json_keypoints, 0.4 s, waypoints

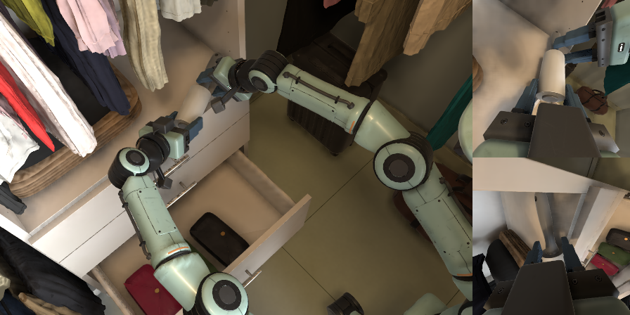R 665 -75 955, 68 21 -70, -61 -37 -71, 41. L 624 25 941, 38 -78 -49, -85 -51 15, 53. Camera 101 248 1804, 39 -26 -88, -61 -79 -4
{"right": {"points": [583.0, -100.7, 1038.8, 683.6, -64.0, 976.6, 646.6, -86.5, 933.5]}, "left": {"points": [578.3, 119.0, 1000.0, 593.4, 6.5, 946.8, 655.0, 43.6, 935.6]}}

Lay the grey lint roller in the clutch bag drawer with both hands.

{"right": {"points": [596.8, -96.2, 1024.4, 697.4, -59.5, 962.3, 660.4, -81.9, 919.1]}, "left": {"points": [578.0, 118.9, 999.9, 594.7, 7.1, 946.5, 653.8, 42.9, 935.8]}}
